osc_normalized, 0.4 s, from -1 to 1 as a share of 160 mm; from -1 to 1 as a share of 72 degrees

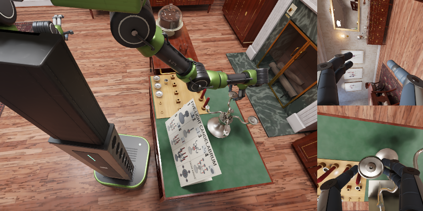R 311 -757 1002, -4 -1 -100, -90 -44 4, 49, tips 0 -33 145, 12 34 147, -12 33 147. L 501 325 1233, 95 24 -18, -17 -4 -98, 80, tips 0 49 146, 12 -48 147, -12 -48 147. Base. Camera -347 -345 1817, 53 5 -85, 12 -99 2

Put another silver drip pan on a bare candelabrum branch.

[-0.007, 0.007, 0.004, 0.000, 0.000, 0.000, 0.46, 0.000, 0.000, 0.000, 0.000, -0.008, -0.006, 0.000, 0.000, 0.000, 0.000, 0.000, 0.000, 0.000, 0.000, 0.000, -0.27, 0.000, 0.000, 0.000, 0.000, 0.000, 0.000, 0.000, 0.000, 0.000, 0.000, 0.000, 0.000]
